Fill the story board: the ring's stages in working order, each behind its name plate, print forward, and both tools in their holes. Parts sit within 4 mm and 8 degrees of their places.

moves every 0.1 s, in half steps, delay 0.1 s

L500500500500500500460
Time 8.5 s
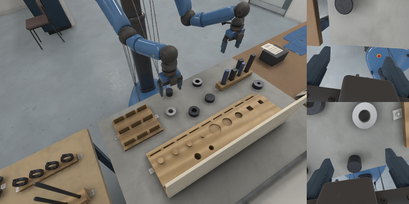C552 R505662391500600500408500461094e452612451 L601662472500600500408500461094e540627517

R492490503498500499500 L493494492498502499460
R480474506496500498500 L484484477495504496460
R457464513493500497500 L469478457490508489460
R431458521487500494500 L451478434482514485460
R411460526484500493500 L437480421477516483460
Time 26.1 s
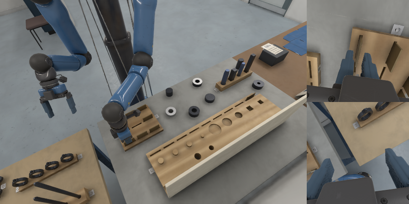C552 R383641347508587451401500483094e380634443 L452674329500600500450500587018e473621406

L501526503500500500491
L501528503
L500524500
L499514502
hold
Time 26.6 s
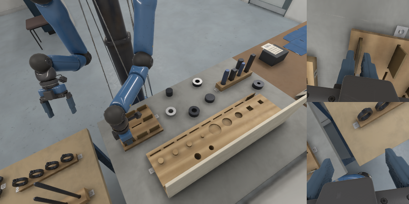C552 R382641347508587451401500483094e380634443 L452680330500600500450500587008e473622407

hold
L500498500500500500492
hold
L501496498
L503482499
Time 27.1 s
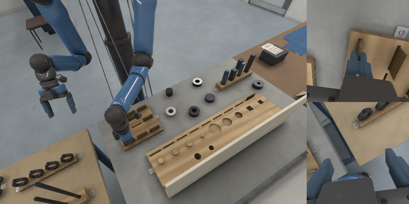C552 R382641347508587451401500483094e380634443 L452680330500600500450500587003e473622407

L507466499499500502500
L532460497497500501500
L559460496495500502500
L583464496493500501500
L598466496491500500500
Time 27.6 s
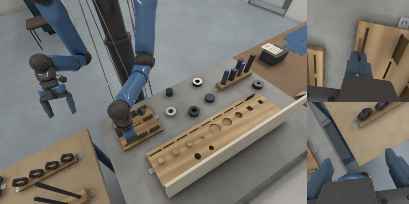C552 R382641347509587451401500483094e380634443 L459672329499600497450502587003e476623408

L605468497489500499500
L605470502490500498500
L606472504491500496500
L606474509494500495500
L607476511494500495500
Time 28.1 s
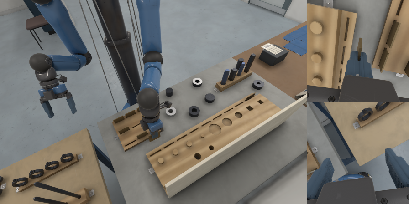C552 R383641347508587451401500483094e380634443 L487663329499599488450510586003e486626413

L607478516495498496500
L605480519496498494500
L606480524
L606482528498500495500
L604484532501500494500
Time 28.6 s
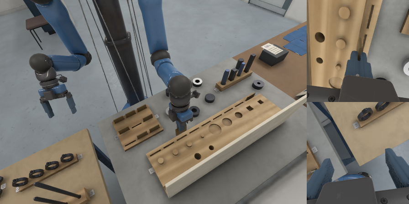C552 R382641347508587451401500483094e380634443 L520657335504599484450516585003e497626416

L602486536502500495500
L601486539502500495500
L599490543504498495500
L599492547505498498500
L597496553507500499500
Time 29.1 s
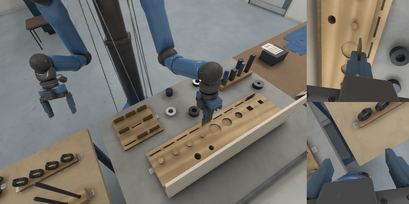C552 R382641347508587451401500483094e380634443 L548653346508599486451516586003e507625417

L593500556507500499500
L592504557506500501500
L591508561508500501500
L587512566509500504500
L582518566509500504500
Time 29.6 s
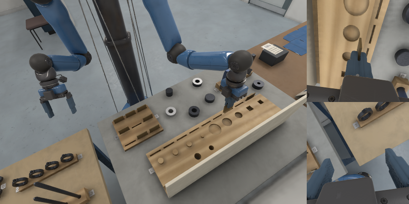C552 R382641347509587451401500483094e380634443 L572654360507599492451510586003e516623419

L578532566506500505500
L574542564506500505500
L560558556506500505500
L545568545
L525562527502498501500
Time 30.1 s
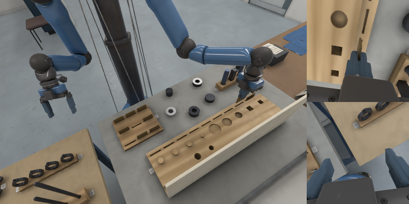C552 R383641347508587451401500483094e380634443 L594667379500600499451501587003e528619424

L509544509
L502522501
hold
L498500499
hold
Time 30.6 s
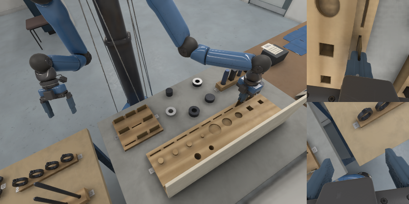C552 R382641347508587451401500483094e380634443 L596675381500600500450500587003e528619424

hold
L500504500500502500500
L499508497
L499510497
L501510498
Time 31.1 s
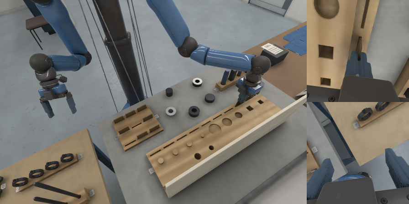C552 R382641347508587451401500483094e380634443 L596677381500600500451500587003e528618424

L500512500
L500514500
L500512500
L500508500
hold
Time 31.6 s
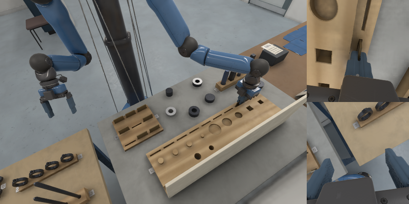C552 R383641347508587451401500483094e380634443 L596680381500600500451500587003e529618424

hold
L500502500502500501510
L500502500502500501506
hold
hold
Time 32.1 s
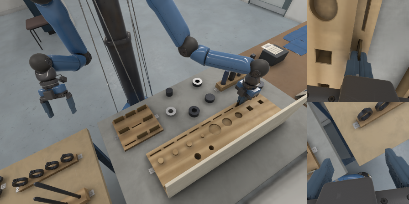C552 R382641347508587451401500483094e380634443 L596680381500600501451499587012e529618424

L500490500
L498472499
L480458500496500498500
L450454499495500496500
L424460498494500495510
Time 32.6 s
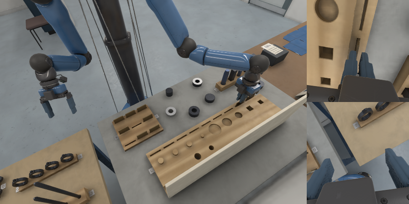C552 R383641347508587451401500483094e380634443 L591672381502600498451502587008e524622426

L404470498491500496500
L393478498491500496500
L392486497491500496500
L392490497490502498500
L391492499490502502500
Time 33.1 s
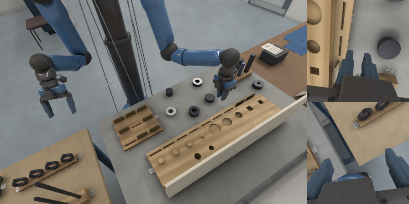C552 R382641347508587451401500483094e379634443 L563666380506599490452512587018e502631437

L389494498489500504500
L387496497491500505500
L389498498493502506500
L388498500494502508500
L386500499494500508500
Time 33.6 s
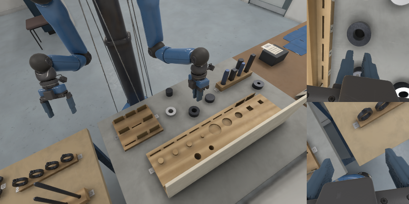C552 R382641347508587451401500483094e380634443 L536665379503598483452517586018e489634447

L386502499496500509500
L386504499499502513500
L386504499500502513500
L388506500501502512500
L387508501503500512500
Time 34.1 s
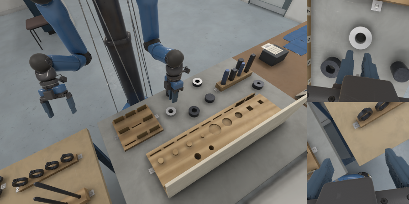C552 R382641347508587451401500483094e380634443 L502666379494598481451513586018e482633462

L387510501506500511500
L387512501508502510500
L389516502509502509500
L394520502510500507500
L413522502508500506500
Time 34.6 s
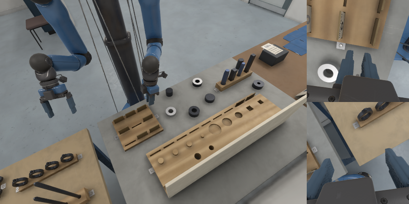C552 R382641347508587451401500483094e380634443 L472670379486598489451503587018e487633463

L443524500507500503500
L469520501
hold
L497502501
hold
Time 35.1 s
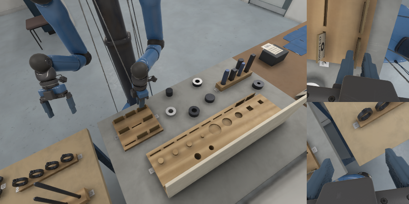C552 R382641347508587451401500483094e380634443 L463674380485599492451500587018e487634461

hold
L500504500
L500512500
L500522500
L500528500499498502491
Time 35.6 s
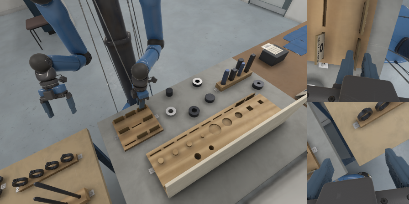C552 R382641347508587451401500483094e380634443 L463676379485599492451500587018e488633461

L500524500
L500514500500500500500
L500506500
hold
hold
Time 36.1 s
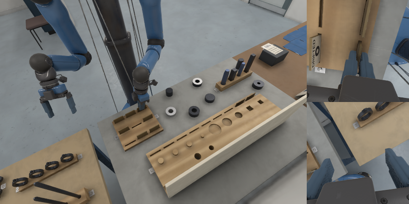C552 R382641347508587451401500483094e380634443 L463680379484598492450500587008e488633462

L500500500500500500492
hold
hold
hold
L502490501
L502474501
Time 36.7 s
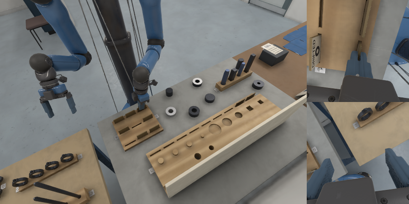C552 R382641347508587451401500483094e380634443 L463680379484598492450500587003e488633462

L516464499497500501500
L544464496493500501500
L571472493489500499500
L592478491487500499500
L603484490488500497500
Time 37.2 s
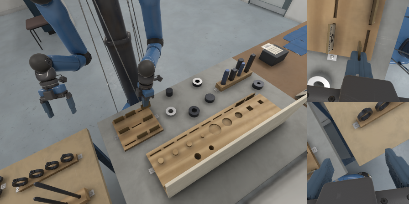C552 R382641347509587451401500483094e380634443 L472672379484598487450503587003e486633464

L608488490489500495500
L608490490490500493500
L608492490493500492500
L610494491495498491500
L610496491498498490500
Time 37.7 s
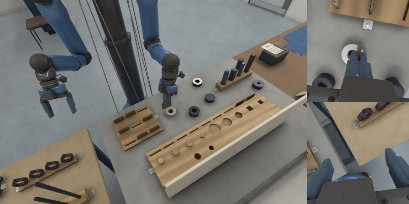C552 R382641347509587451401500483094e380634443 L505668376487596477451514586003e482634459

L610498491500500491500
L609500492501500492500
L609500492504500495500
L609500492506498496500
L608502494507498499500
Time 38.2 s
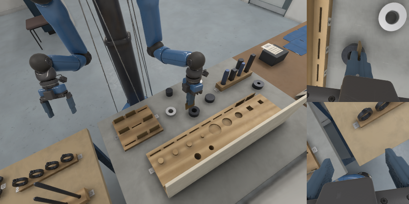C552 R382641347509587451401500483094e380634443 L535668374493597478451516586003e491634444

L608504494508500501500
L606506493510500502500
L605508495511500505500
L603510496510500507500
L599514495510500507500
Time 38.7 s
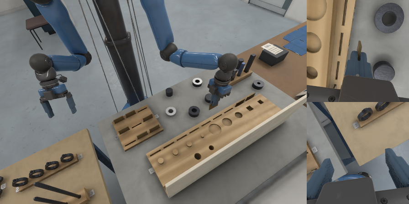C552 R382641347509587451401500483094e380634443 L561670373490598485451508587003e508629432

L579518494508500506500
L550522496505500504500
L525518498
L509506500
hold
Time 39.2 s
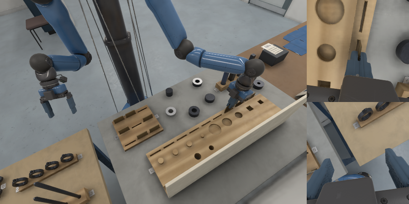C552 R383641347508587451401500483094e380634443 L580675371484598491451500587003e524621423

hold
hold
L500502500498498504500
L499506502498498505500
L499512502498500504500
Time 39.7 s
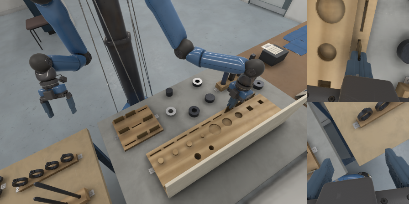C552 R382641347508587451401500483094e380634443 L580675372484598490450500587003e524621424

L500516500
L500516500
L500514500
L500506500
L500502500
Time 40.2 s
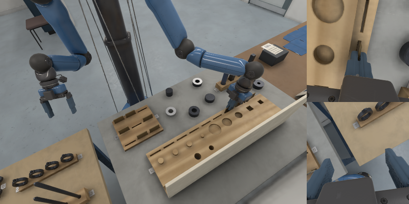C552 R382641347508587451401500483094e380634443 L580679372482598490450500587003e525620424

hold
hold
L500498500500500500510
L500498500500500500506
hold
hold
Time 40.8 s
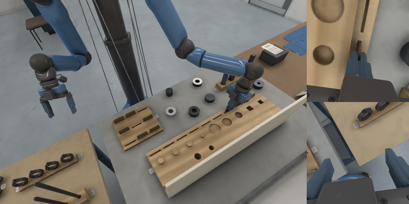C552 R382641347508587451401500483094e380634443 L580679372482598490450500587008e525620424

L499496502
L497480501
L494460499
L472446494497500497500
L444444488497500492510
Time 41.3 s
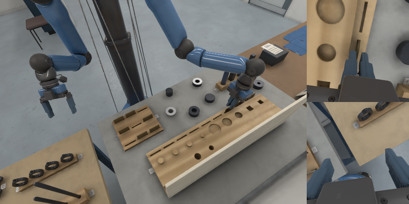C552 R383641347508587451401500483094e380634443 L579673371483598489450501587008e524621424

L420454483495500491500
L404466480493500490500
L397478480493500490500
L397486480493500492500
L395490479494500495500
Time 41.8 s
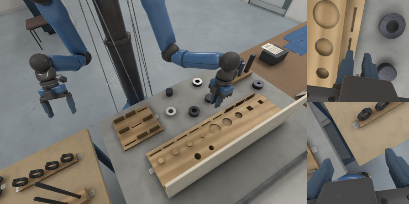C552 R382641347508587451401500483094e380634443 L555663366492598484450510586018e508629429

L395492479495500496500
L395496479495500498500
L394498478495500498500
L393500480496500500500
L393500480
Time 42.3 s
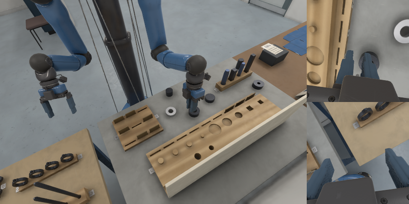C552 R382641347508587451401500483094e380634443 L522662360497598479451517585018e491633439

L395502481
L395506481501500503500
L395508479503500503500
L395508481505500504500
L395508481505500502500
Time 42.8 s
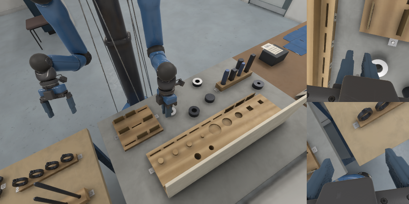C552 R382641347508587451401500483094e380634443 L493663354495598480450515586018e487633440

L393510480508500501500
L393512480511500501500
L396514483511500501500
L396516483512500499500
L397518484514500498500
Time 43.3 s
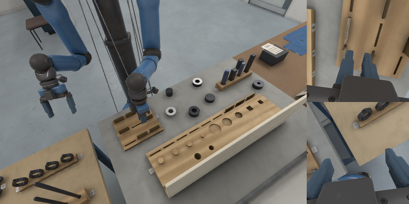C552 R382641347508587451401500483094e380634443 L464667349496599490450507586018e481632430

L402522484512500497500
L410524485512500497500
L432524489511500496500
L461522493
L484514497
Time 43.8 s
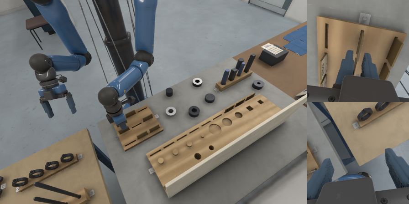C552 R382641347508587451401500483094e380634443 L443673346500600500450500587018e473627419

L497504501500500500500
hold
hold
L500512500
L500526500501502503491
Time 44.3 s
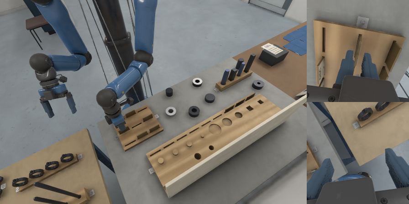C552 R382641347508587451401500483094e380634443 L443675346500600500450500587018e472627419

L500530500
L502524501500500500500
L502514501
hold
hold
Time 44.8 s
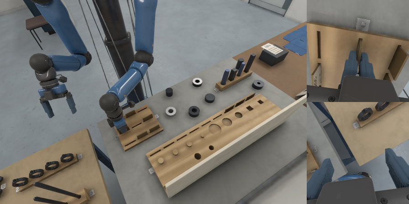C552 R383641347508587451401500483094e380634443 L443680346500600500451500587008e473628420

L498498499500500500492
hold
L500496500
L502480501
L506464501
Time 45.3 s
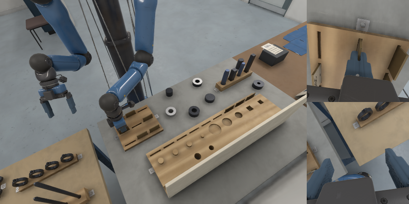C552 R382641347508587451401500483094e380634443 L443678346500600500451500587003e473627420

L527456503495500502500
L554454507492500503500
L580462508490500502500
L595470508488500501500
L601478511489500499500
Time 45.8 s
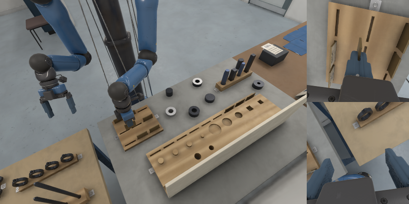C552 R382641347509587451401500483094e380634443 L459667348497600492451505587003e479631427

L601484511490500498500
L602488511491500496500
L602490511491500496500
L602492511494498495500
L604494512496498494500
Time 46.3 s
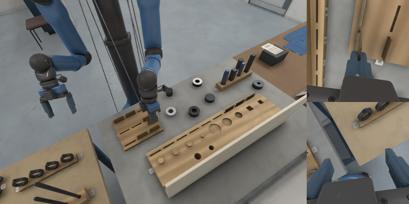C552 R382641347509587451401500483094e380634443 L487664351499599484450514586003e486633436

L606496513498500495500
L605498515501500494500
L603500514503500493500
L604502512
L603504514504498495500
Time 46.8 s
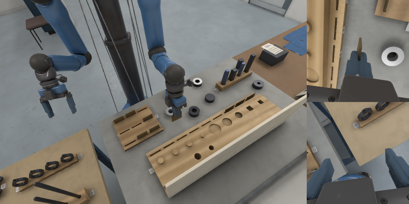C552 R382641347508587451401500483094e380634443 L514664354503599484451516586003e489633436

L603504514506498496500
L603506516510500498500
L603510516511500501500
L601514515511500501500
L601518515512500503500
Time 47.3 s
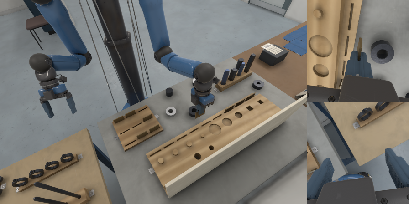C552 R382641347509587451401500483094e380634443 L542666359504600491451509587003e498631430

L595526514511500505500
L584530514509500504500
L555532510505500502500
L529528504504500502500
L510516502
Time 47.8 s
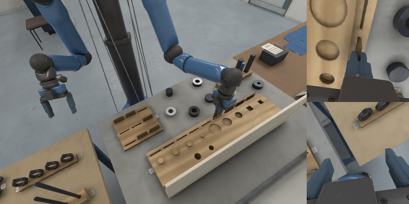C552 R383641347508587451401500483094e380634443 L563674363499600500451500587003e511626422

hold
hold
L498500499
hold
L500504500498498499500
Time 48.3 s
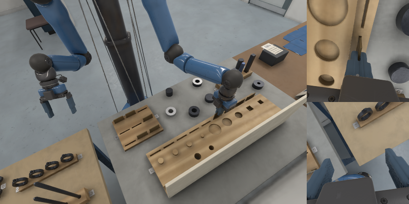C552 R382641347508587451401500483094e380634443 L564675363500600500451500587003e511625422

L500508500
L500510500
L500510500
L500512500
L498516499
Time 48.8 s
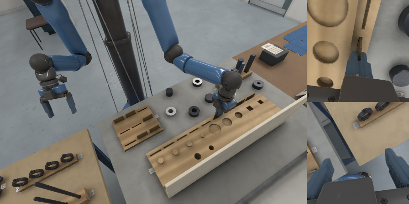C552 R382641347508587451401500483094e380634443 L564677362500600499450501587003e511625422

L498516499
L500508500500500500500
L500504500
hold
hold
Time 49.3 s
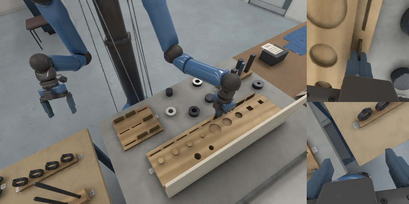C552 R382641347508587451401500483094e380634443 L564680362500600500450500587003e511626422

hold
L498502499500500500510
L498502499500500500506
hold
hold
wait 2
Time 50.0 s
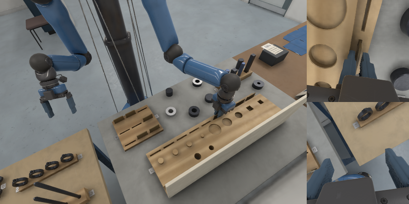C552 R382641347508587451401500483094e380634443 L564680362500600500450500587008e511626423

L500496500
L500482500
L496468500
L474464495
L449468488500500500510
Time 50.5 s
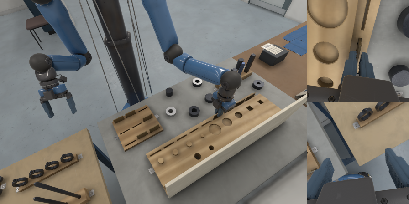C552 R383641347508587451401500483094e380634443 L563675362500600499450501587008e511626422

L423474480
L407480477
L401484477
L403488478
L403492478
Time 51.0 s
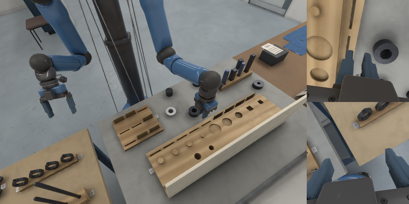C552 R382641347508587451401500483094e380634443 L539669356501600499450501587018e502628424

L402492475
L402494475
L401498477
L399498476501500503500
L402498475
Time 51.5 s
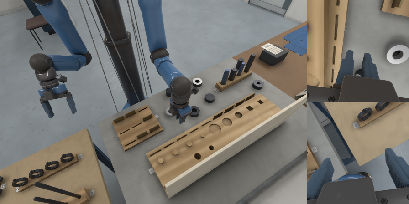C552 R382641347508587451401500483094e380634443 L512668350501600500450501587018e493630425

L402500475
L402504475
L402506475
L403510478
L405514477
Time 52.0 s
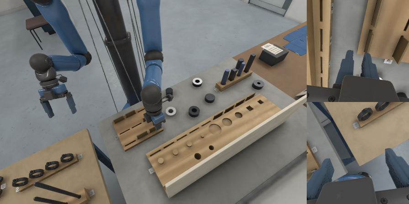C552 R382641347508587451401500483094e380634443 L482669342500600500450500587018e484628420

L413518478
L439520485
L467520491
L486514498
hold
